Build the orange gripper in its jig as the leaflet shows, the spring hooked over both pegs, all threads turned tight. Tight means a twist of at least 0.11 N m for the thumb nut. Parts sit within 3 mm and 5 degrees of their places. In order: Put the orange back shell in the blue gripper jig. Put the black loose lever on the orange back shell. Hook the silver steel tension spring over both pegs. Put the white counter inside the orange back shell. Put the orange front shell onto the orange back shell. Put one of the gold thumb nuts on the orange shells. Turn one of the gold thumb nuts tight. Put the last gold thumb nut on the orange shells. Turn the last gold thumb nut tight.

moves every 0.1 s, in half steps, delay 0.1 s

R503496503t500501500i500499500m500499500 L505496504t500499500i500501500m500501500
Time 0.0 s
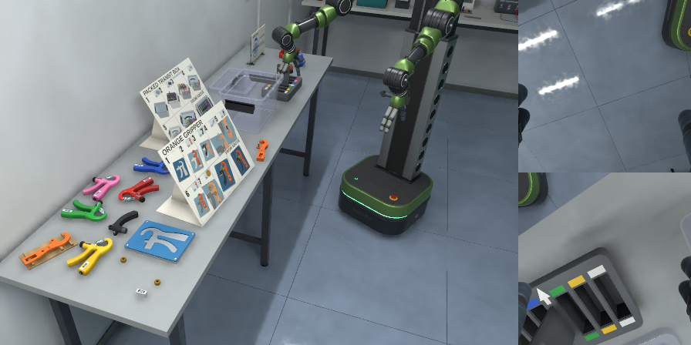C535 R542727785500600500429500429126t500425646i512574647m488574647e599642816 L647727669500600500571500571126t500575645i512426647m488426647e686634716

R500504513495500506500t500509500i500491500m500491500 L502502513t500491500i500509500m500509500
R494516532487500515500t500512500i500488500m500488500 L499510523500498503500t500488500i500512500m500512500
R496520554480502527500t500511500i500489500m500489500 L496522539499498507500t500489500i500511500m500511500
R502512572476502535500t500510499i500490499m500490499 L494528550499498510500t500489500i500511500m500511500
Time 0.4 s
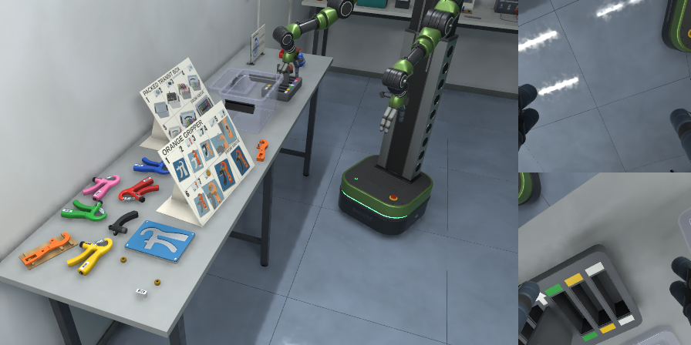C535 R540729789493600494429491430109t500436646i512562647m488562647e605650822 L646729672499600500570501571110t500564646i512437647m488437647e687637719

R511500583475502539500t500511500i500489500m500489500 L494534560498498512500t500489500i500511500m500511500
R524482589476500540500t500511500i500489500m500489500 L492538572497496516500t500489500i500511500m500511500
R537464589479500540500t500512500i500488500m500488500 L491544584496494517500t500489500i500511500m500511500
R549448581482500537500t500511500i500489500m500489500 L494544597495494522500t500489500i500511500m500511500
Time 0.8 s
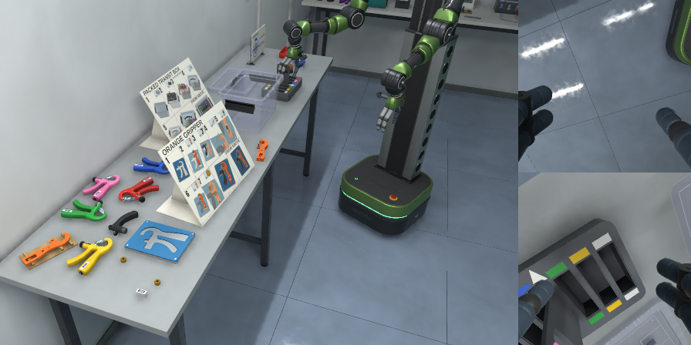C535 R543727803470593480434464434084t500449646i512550647m488550647e627666838 L643736684491600498568508572085t500552646i512449647m488449647e694651731

R555438571484500534500t500511500i500489500m500489500 L499538604493496523500t500489500i500511500m500511500
R559428548484504531500t500511500i500488500m500488500 L505526612493496523500t500489500i500512500m500512500
R560422522482508527500t500512500i500488500m500488500 L511514614495496522500t500489500i500512500m500512500
R557420470478514520500t500512500i500488500m500488500 L516502614497498519500t500488500i500512500m500512500
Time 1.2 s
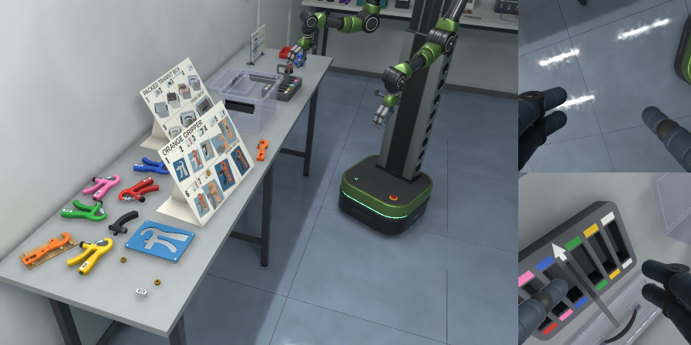C535 R552715813452583471442446440058t500462646i512537647m488537647e648672848 L643741703478597494565519574059t500539646i512463647m488463647e708665749

R555422420473520514500t500512500i500488500m500488500 L519494613499498517500t500497499i500502499m500502499
R552422387471522509500t500513500i500488500m500488500 L522488610500500513500t500486497i500511498m500511498
R551422378469522505500t500505499i500496499m500496499 L523486609501500511500t500497500i500502500m500502500
R551420378466522506500t500515495i500488497m500488497 L526480609501502511500t500486497i500511498m500511498
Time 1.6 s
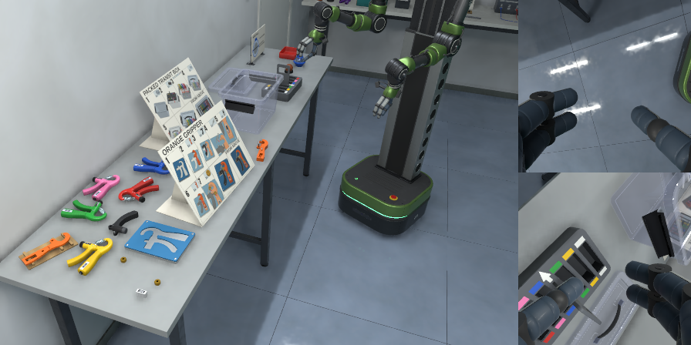C535 R561701797442574465440433457031t500476646i512524647m488524647e654673850 L646739722470595492562526574038t500527644i512472646m488472646e722671763

R551420378465522504500t500503499i500498499m500498499 L527476610502502510500t500501501i500501501m500501501
R554420378465522504500t500513496i500490498m500490498 L529472611504502508500t500492498i500506499m500506499
R554418378463522503500t500497502i500501501m500501501 L530472610504502508500t500505502i500498501m500498501
R554418378463522503500t500504499i500496499m500496499 L530470607506502508500t500504501
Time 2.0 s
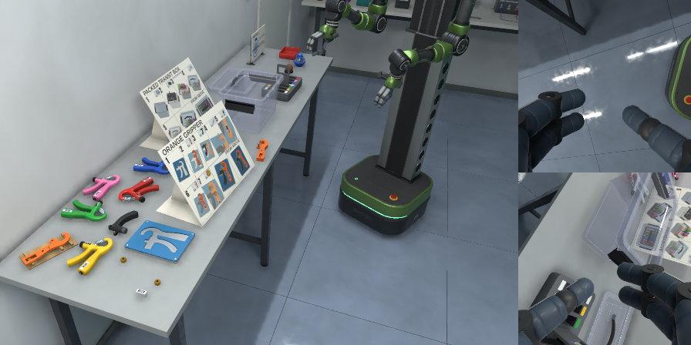C535 R570686775435564460437424481015t500485643i512517645m488517645e653672847 L650735742465593494561528574030t500523644i512476646m488476646e735673773

R553418379462520502500t500494503i500503502m500503502 L531468605506502508500i500497501m500497501
R554416378462520499500 L531466602505504507500
R554416381460520498500 L530468601505504507500
R554418383460520498500 L528468594505504507500
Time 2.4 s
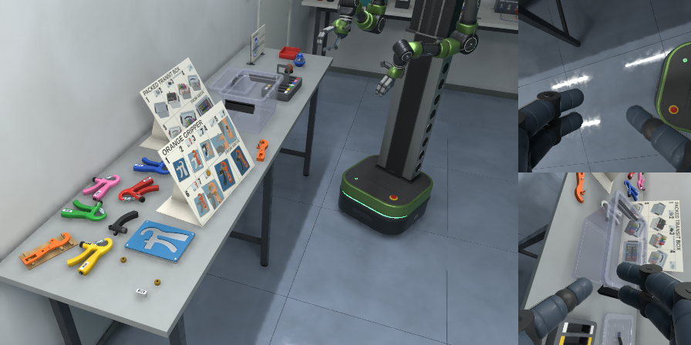C535 R579672754429555456437423507023t500480645i512520647m488520647e650672840 L655729760461592496561529573038t500528645i512473647m488473647e748672778

R551422391462518499500 L527472586506504505500
R541436412470516498500 L523476569505504504500
R532452435477512499500 L517482551
R517472465 L508488531503502503500
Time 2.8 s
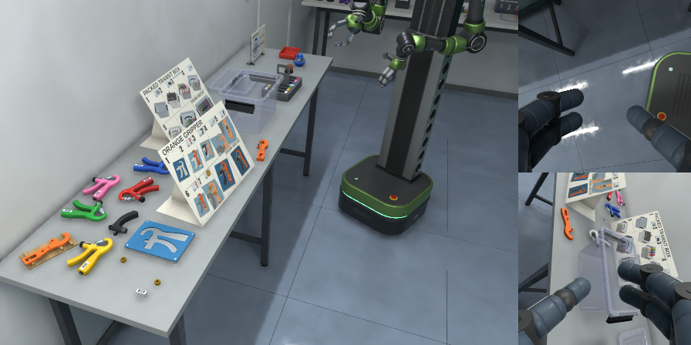C535 R586660737425547454438427528024t500479646i512520647m488520647e649670832 L659725773458591499562529573038t500528645i512473647m488473647e756671778

hold
R503496500 L502498507
hold
hold
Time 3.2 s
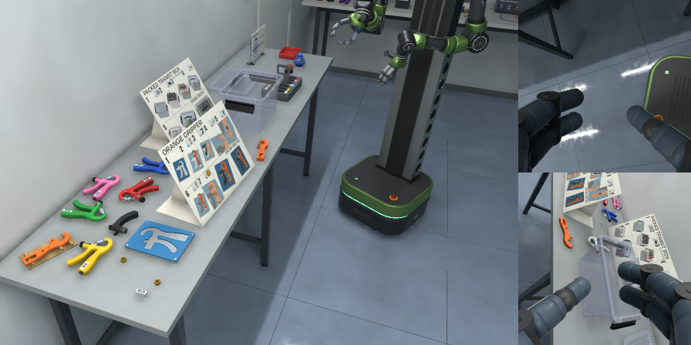C535 R587658735424545453438428530024t500479646i512520647m488520647e648670830 L660724775458591500562529573038t500528645i512473647m488473647e757670778

hold
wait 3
R502498504
hold
hold
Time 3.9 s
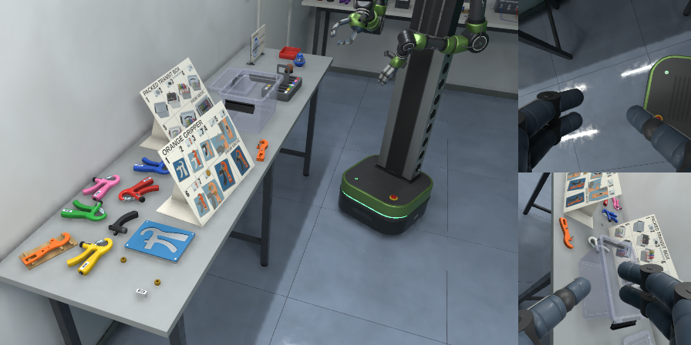C535 R587658735424545453438428530024t500479646i512520647m488520647e649670831 L660724775458591500562529573038t500528645i512473647m488473647e757670778

hold
R502498501
B501501499
B503503498
B506506495
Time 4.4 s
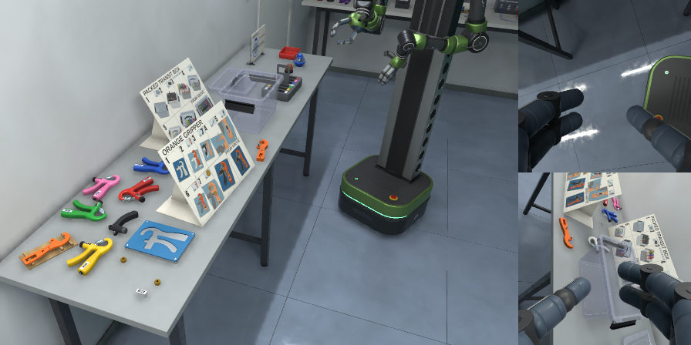C535 R587658735424545453438428530024t500479646i512520647m488520647e649670830 L660724775458591500562529573038t500528645i512473647m488473647e757670777

B509509493
B512513490
B515516488
B519519485
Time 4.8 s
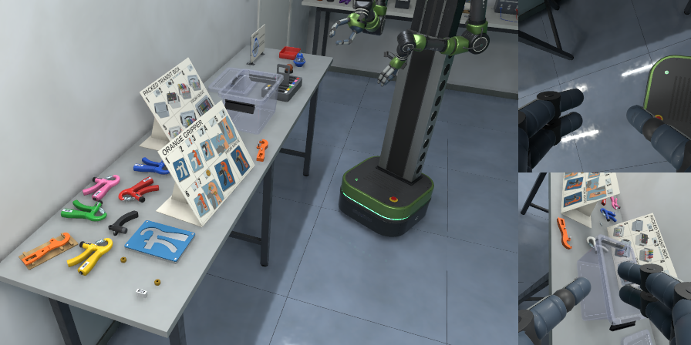C535 R585658732423545455439428532024t500479646i512520647m488520647e649670825 L658724770458591501564529571038t500528645i512473647m488473647e756670769

B522522482
B525525480
B527528478
B530530475
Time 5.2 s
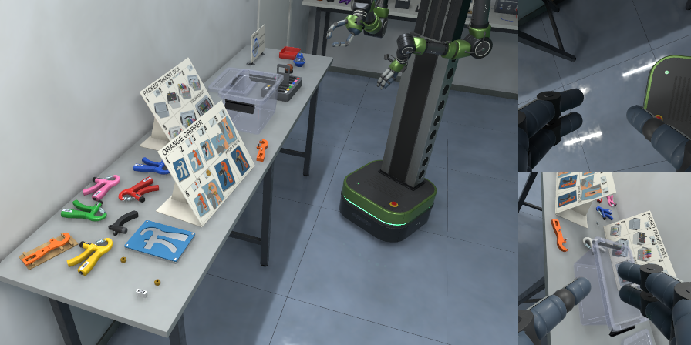C535 R580658726421545459441428535024t500479646i512520647m488520647e649670814 L655724759458591503568529568038t500528645i512473647m488473647e752670752

B533533473
B536535471
B538538470
B541540468
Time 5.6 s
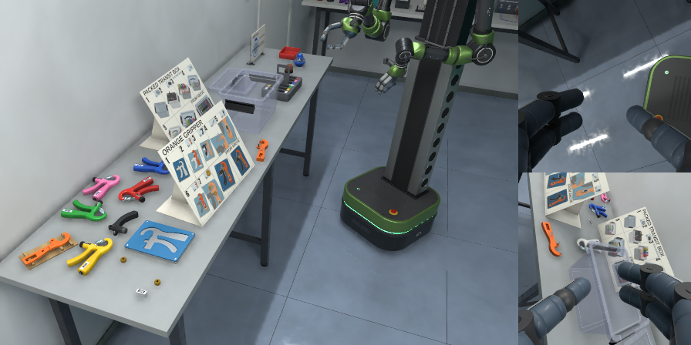C535 R572658716418545466444428540024t500479646i512520647m488520647e647670798 L650724744458591507573529562038t500528645i512473647m488473647e745670728

B543542466
B545544464
B546546462
B548547461
